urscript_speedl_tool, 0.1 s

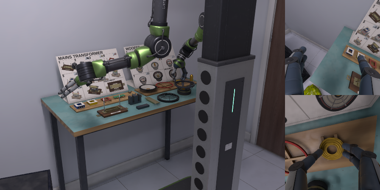R 254 626 1986, 0 100 0, 89 0 47, 49, tips 0 -34 145, 12 33 146, -12 33 146. L -348 468 1353, -63 61 47, 53 -10 84, 126, tips 0 75 145, 12 -74 147, -12 -74 147. Base. Camera 659, 0 35 94, 100 1 0

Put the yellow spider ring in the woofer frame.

speedl(in_tool([-0.007, -0.008, -0.103, 0.00, 0.00, 0.00]), a=5) # right
rq_move(185) # right
set_thumb([0.000, 0.000, 0.000]) # right
set_index([0.000, 0.000, 0.000]) # right
set_middle([0.000, 0.000, 0.000]) # right
speedl(in_tool([0.000, 0.000, 0.000, 0.00, 0.00, 0.00]), a=5) # left
rq_move(0) # left
set_thumb([0.000, 0.000, 0.000]) # left
set_index([0.000, 0.000, 0.000]) # left
set_middle([0.000, 0.000, 0.000]) # left
set_base([0.000, 0.000, 0.00])
